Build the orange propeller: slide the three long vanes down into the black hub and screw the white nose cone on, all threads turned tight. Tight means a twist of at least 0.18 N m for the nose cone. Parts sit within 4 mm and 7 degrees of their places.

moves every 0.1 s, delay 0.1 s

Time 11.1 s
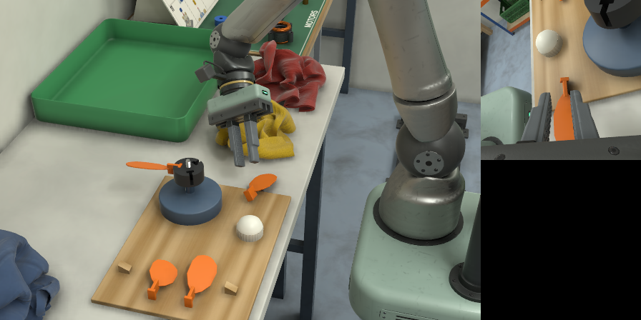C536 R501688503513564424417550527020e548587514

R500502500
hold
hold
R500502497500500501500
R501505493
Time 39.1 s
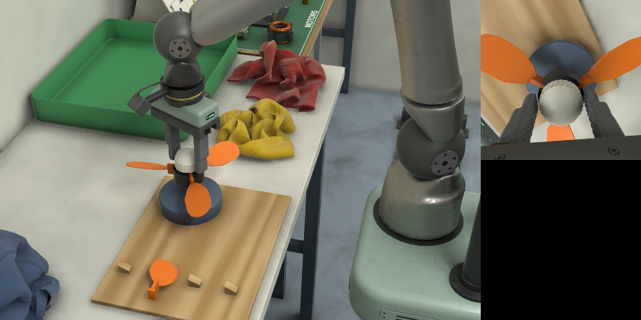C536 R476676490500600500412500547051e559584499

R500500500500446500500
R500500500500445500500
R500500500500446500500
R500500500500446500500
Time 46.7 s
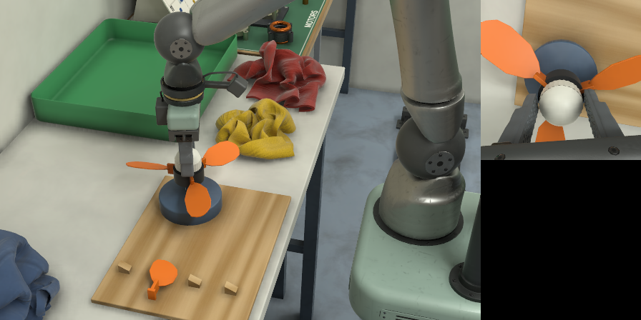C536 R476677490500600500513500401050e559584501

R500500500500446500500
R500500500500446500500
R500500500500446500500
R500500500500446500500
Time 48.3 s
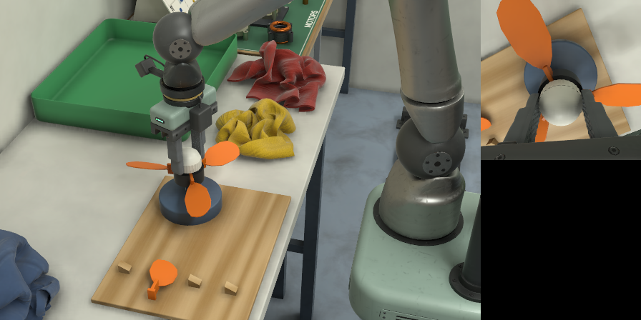C536 R476677490500600500560500580043e559584502

R500500500500504500490
R500500500500523500500
R500500500500544500500
R500500500500553500500
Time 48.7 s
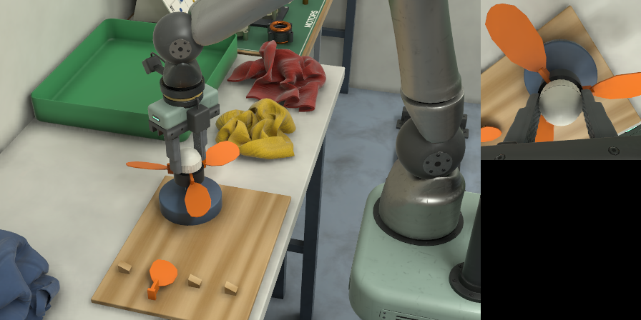C536 R476677490500600500584500555043e559584502

R500500500501554500500
R500500500501554500500
R500500500500554500500
R500500500500554500500
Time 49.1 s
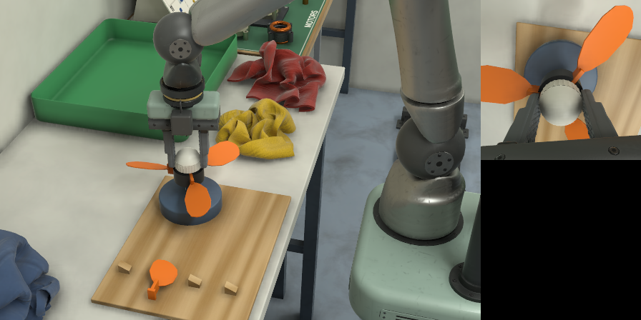C536 R476677490500600500599500485043e559584501

R500500500501554500500
R500500500500555500500
R500500500500555500500
R500500500500554500500
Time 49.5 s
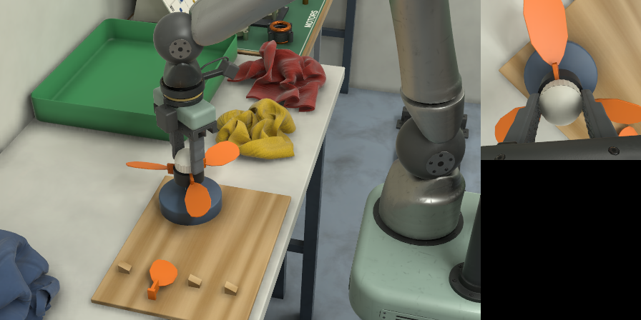C536 R476677490500600500555500417043e559584501

R500500500500554500500
R500500500500554500500
R500500500500555500500
R500500500500555500500
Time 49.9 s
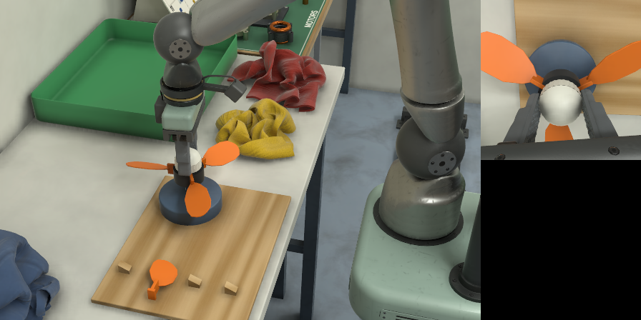C536 R476677490500600500476500403043e559584500

R500500500500554500500
R500500500500554500500
R500500500500554500500
R500500500500554500500
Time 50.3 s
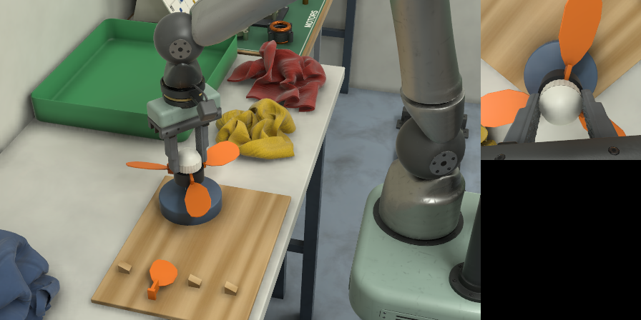C536 R476677490500600500407500462043e559584500

R500500500500555500500
R500500500500555500500
R500500500500554500500
R500500500500554500500
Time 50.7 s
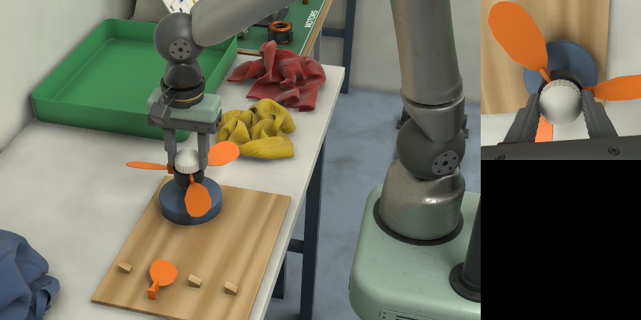C536 R476677490500600500410500543043e559584499

R500500500500551500500
R500500500500531500500
R500500500500511500500
hold
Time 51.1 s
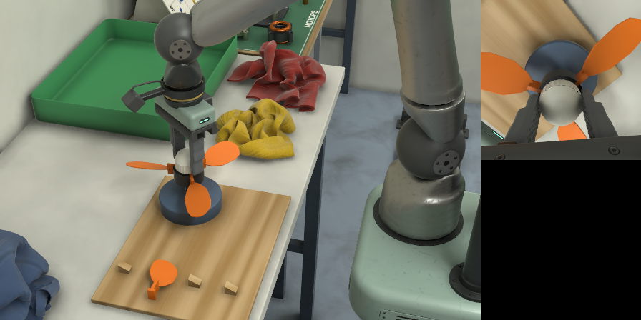C536 R476677490500600500441500580043e559584499

hold
R500500500500500500510
R500500500500500500507
hold
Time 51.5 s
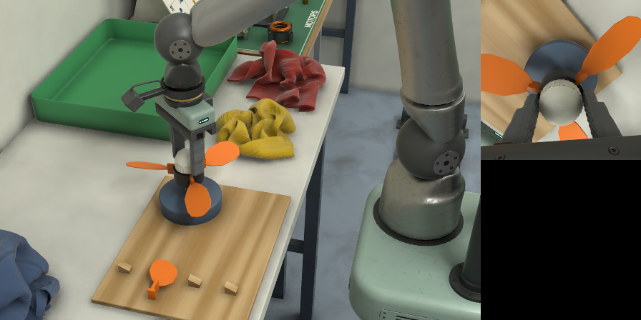C536 R476677490500600500441500581053e559584499

hold
R500500500500496500500
R500500500500476500500
R500500500500456500500
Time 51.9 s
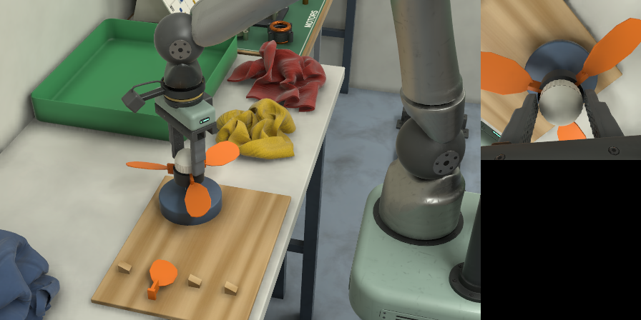C536 R476677490500600500435500576050e559584499

R500500500500448500500
R500500500500446500500
R500500500500445500500
R500500500500445500500
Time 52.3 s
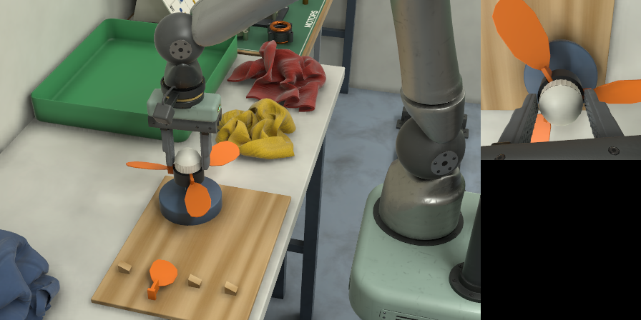C536 R476677490500600500400500497050e559584500

R500500500500446500500
R500500500500446499500
R500500500500446499500
R500500500500446500500
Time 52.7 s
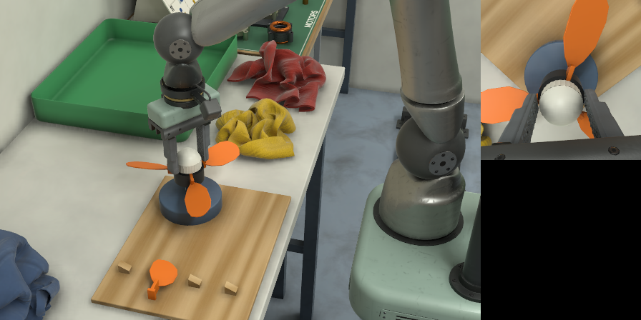C536 R476677490501600500435500424050e559584500

R500500500500446500500
R500500500500445500500
R500500500500445500500
R500500500500446500500
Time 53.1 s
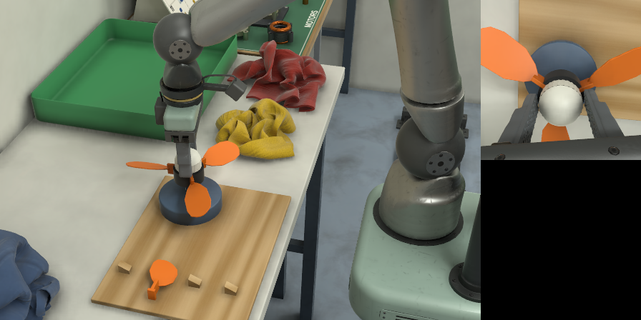C536 R476677490500600500503500400050e559584501

R500500500500446500500
R500500500500446500500
R500500500500446500500
R500500500500446500500
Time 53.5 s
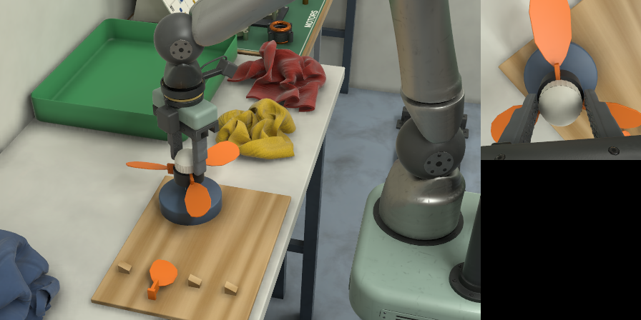C536 R476677490500600500582500443050e559584502

R500500500500446500500
R500500500500446500500
R500500500500445500500
R500500500500445500500
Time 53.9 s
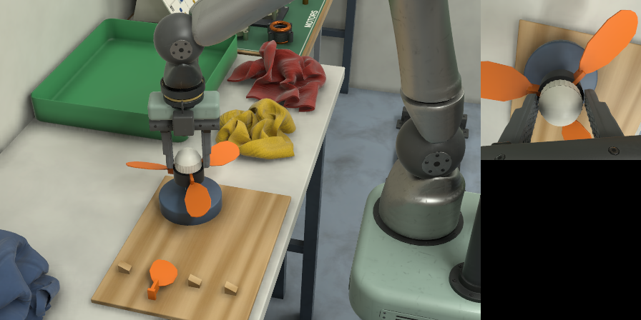C536 R476677490500600500597500523050e559584502

R500500500500446500500
R500500500500450500500
R500500500500469500500
R500500500500489500500
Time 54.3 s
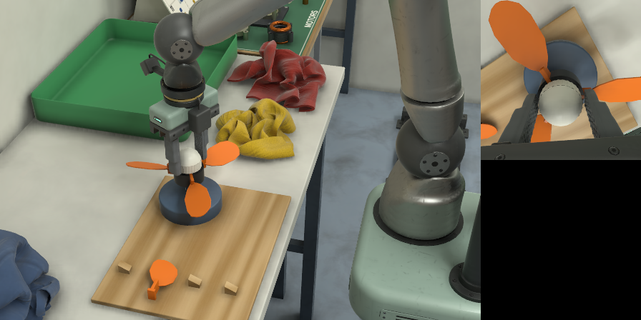C536 R476677490500600500563500577050e559584503

hold
R500500500500500500460
R500500500500500500460
R500500500500501500460
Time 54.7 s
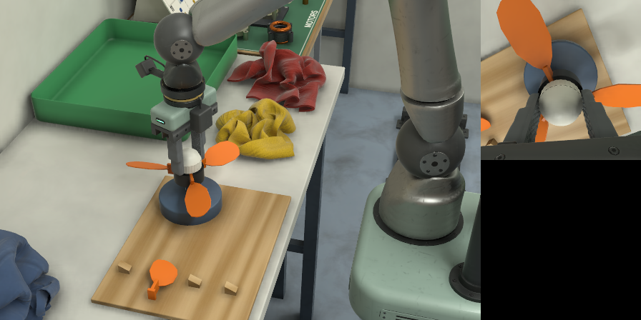C536 R476677490500600500560500580043e559584503

R500500500500501500490
R500500500500504500490
R500500500500523500490
R500500500500543500500
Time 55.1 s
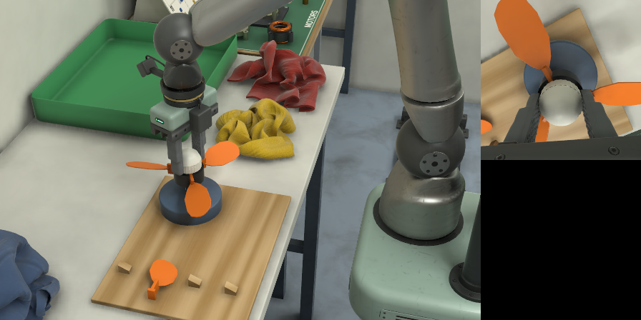C536 R476677490500600500566500575043e559584503

R500500500500552500500
R500500500500554500500
R500500500500555500500
R500500500500555500500
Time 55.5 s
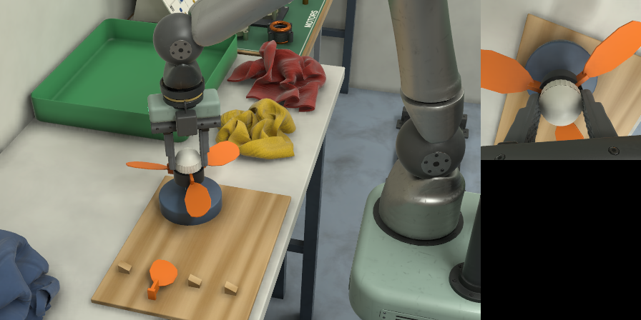C536 R476677490500600500600500496043e559584502

R500500500500555500500
R500500500500554500500
R500500500500554500500
R500500500500554500500
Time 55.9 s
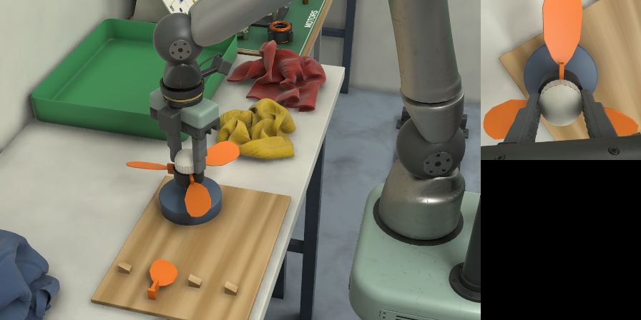C536 R476677490500600500564500423043e559584502

R500500500500554500500
R500500500501554500500
R500500500501555500500
R500500500501555500500e501500495
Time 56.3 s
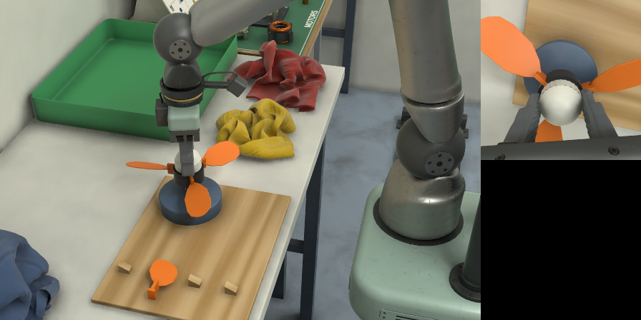C536 R476677490500600500486500401043e559584501

R500500500501554500500
R500500500501554500500
R500500500501554500500
R500500500501554500500
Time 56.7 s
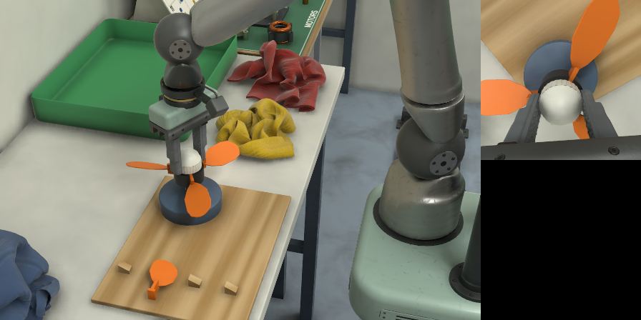C536 R476677490500600500417500444043e559584500

R500500500500554500500
R500500500500555500500
R500500500500554500500
R500500500500554500500
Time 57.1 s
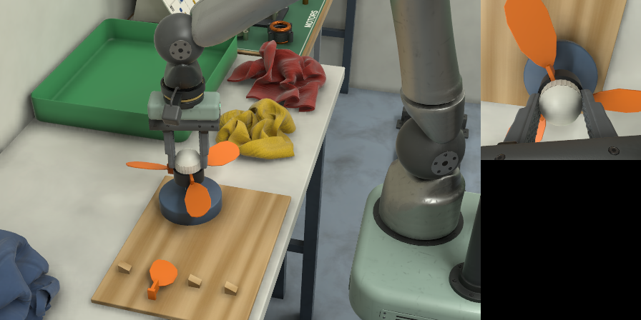C536 R476677490500600500401500514043e559584499

R500500500500555500500
R500500500500551500500
R500500500500531500500
R500500500500511500500
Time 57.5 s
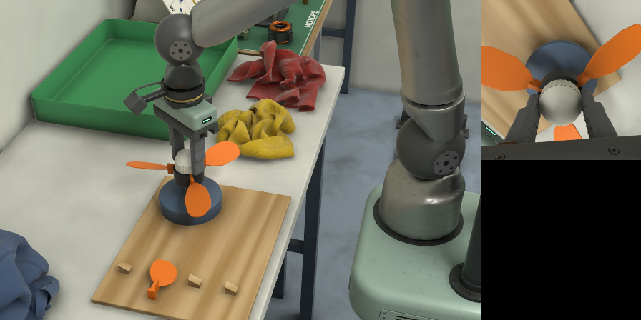C536 R476677490500600500438500578043e559584499

hold
hold
R500500500500500500510
R500500500500500500508
hold
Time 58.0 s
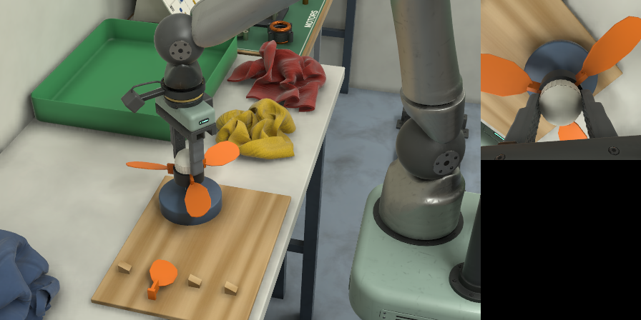C536 R476677490500600500441500581053e559584499

hold
R500500500500496500500
R500500500500477500500
R500500500500456500500
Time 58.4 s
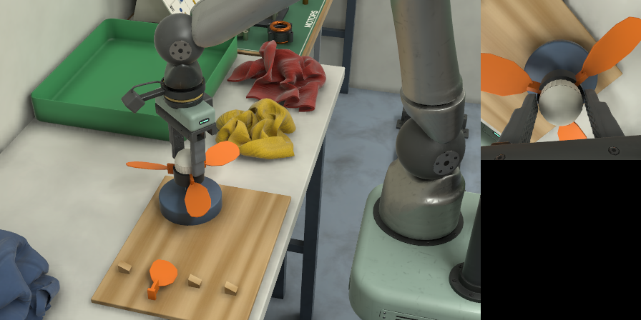C536 R476677490500600500439500579051e559584499

R500500500500447499500
R500500500500446499500
R500500500500446500500
R500500500500445500500
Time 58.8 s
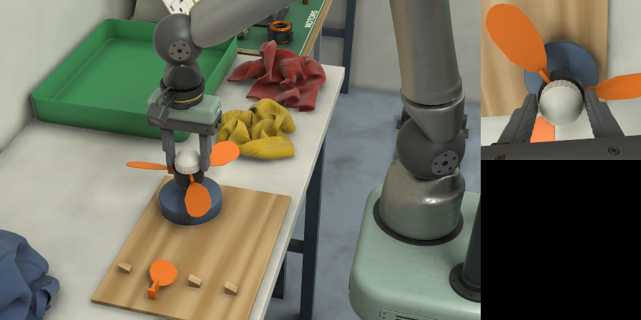C536 R476677490500600500402500518051e559584499

R500500500500446500500
R500500500500446500500
R500500500500446500500
R500500500500445500500
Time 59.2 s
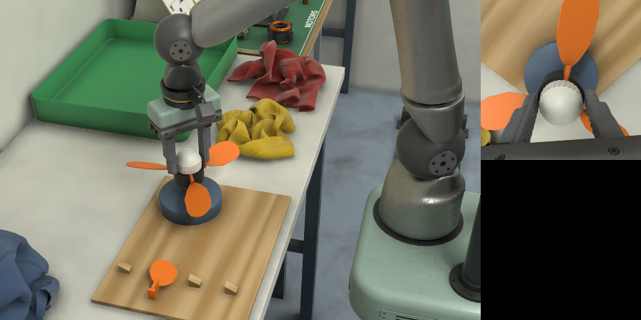C536 R476677490500600500428500431051e559584500

R500500500500446500500
R500500500500446499500
R500500500500445499500
R500500500500445500500
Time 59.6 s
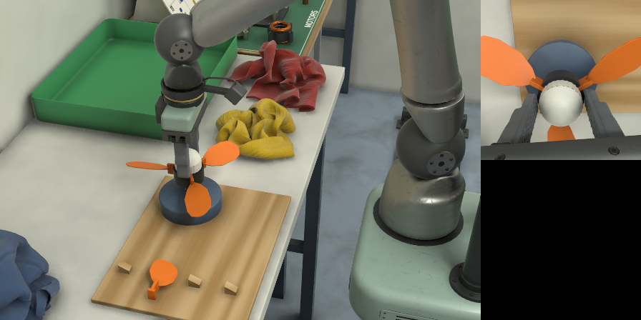C536 R476677490500600500492500400051e559584501

R500500500500446500500
R500500500500446500500
R500500500500446500500
R500500500500446500500
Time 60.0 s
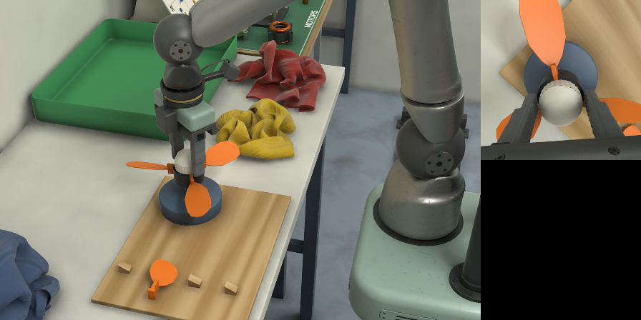C536 R476677490500600500569500427051e559584501

R499500500500446500500
R500500500500446500500
R500500500500445500500
R500500500500445500500
